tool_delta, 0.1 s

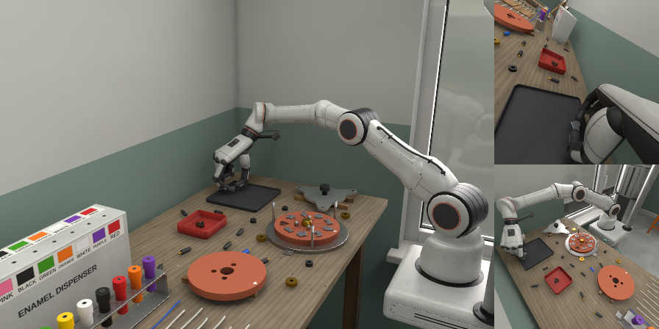R -64 628 1547, -5 100 -4, -85 -7 -52, 11, tips 24 44 155, 25 88 157, 9 64 89, -14 61 80, -31 59 72. Base. Camera 648, 0 33 95, 100 1 0

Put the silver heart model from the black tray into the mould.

R515493491500501487489t502511495i502490495m500500500r499500500l501499501 B500500500
